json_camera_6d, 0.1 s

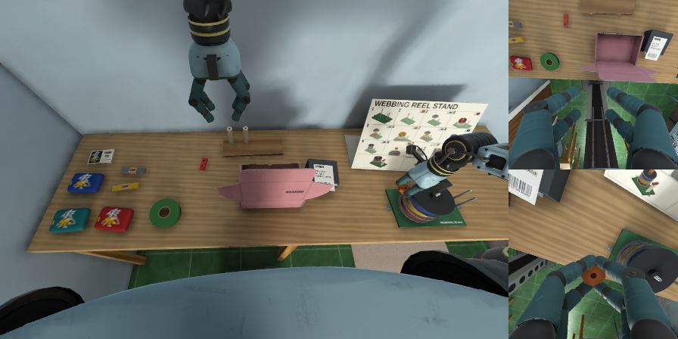R 481 61 655, 0 49 87, 92 -33 19, 0, tips 22 -2 129, 19 9 132, -19 7 128, -19 -7 130. L -65 -123 425, 1 60 80, 100 -5 3, 36, tips 18 26 131, 19 -26 131, -19 -26 131, -19 26 131. Base. Camera 1604, 0 -50 -87
{"right": {"position": [0.481, 0.061, 0.655], "rotation": [-0.384, -0.803, 0.455, 0.923, -0.333, 0.192], "gripper": 0.000, "thumb": [0.022, -0.002, 0.129], "index": [0.019, 0.009, 0.132], "middle": [-0.019, 0.007, 0.128], "ring": [-0.019, -0.007, 0.130]}, "left": {"position": [-0.065, -0.123, 0.425], "rotation": [-0.059, -0.799, 0.598, 0.998, -0.052, 0.029], "gripper": 0.036, "thumb": [0.018, 0.026, 0.131], "index": [0.019, -0.026, 0.131], "middle": [-0.019, -0.026, 0.131], "ring": [-0.019, 0.026, 0.131]}, "base": [0.000, 0.000, 0.000]}

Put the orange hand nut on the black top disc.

{"right": {"position": [0.480, 0.059, 0.656], "rotation": [-0.384, -0.803, 0.456, 0.923, -0.333, 0.191], "gripper": 0.000, "thumb": [0.019, 0.011, 0.122], "index": [0.019, -0.019, 0.116], "middle": [-0.019, -0.008, 0.119], "ring": [-0.019, 0.016, 0.117]}, "left": {"position": [-0.066, -0.125, 0.427], "rotation": [-0.059, -0.798, 0.599, 0.998, -0.053, 0.028], "gripper": 0.036, "thumb": [0.018, 0.026, 0.131], "index": [0.019, -0.026, 0.131], "middle": [-0.019, -0.027, 0.131], "ring": [-0.019, 0.027, 0.131]}, "base": [-0.003, -0.047, -0.006]}
